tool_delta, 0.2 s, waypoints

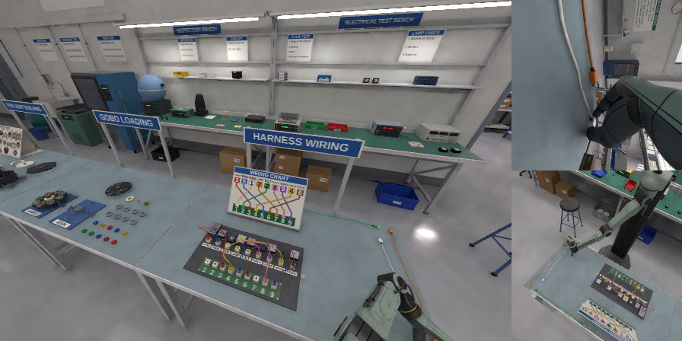R 585 859 146, -14 65 -75, 97 -4 -22, 11, tips 18 35 149, 21 76 150, 7 53 89, -13 49 80. Base. Head 22 32. Camera 1675, 0 53 85, 100 0 0

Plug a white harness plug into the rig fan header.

R501499501500500500501t500500500i500501500m500500499r500500500 E500500
